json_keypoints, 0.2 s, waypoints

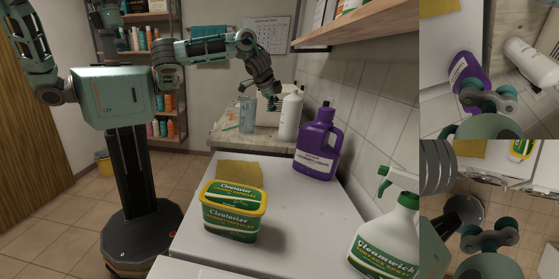R 447 27 489, 6 19 -98, 97 -24 2, 40. L 530 537 295, -8 58 -81, -53 66 53, 40. Camera 1077 -18 466, -82 41 -40, 45 89 -1
{"right": {"points": [439.4, 4.3, 606.7, 417.9, 34.4, 488.7, 476.2, 20.2, 489.7]}, "left": {"points": [540.6, 467.4, 392.3, 514.6, 557.3, 311.4, 546.2, 517.6, 279.4]}}

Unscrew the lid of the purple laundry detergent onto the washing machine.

{"right": {"points": [439.7, 4.4, 606.7, 418.1, 34.5, 488.7, 476.4, 20.2, 489.6]}, "left": {"points": [569.8, 465.9, 343.6, 551.1, 571.4, 281.8, 557.2, 530.2, 238.7]}}
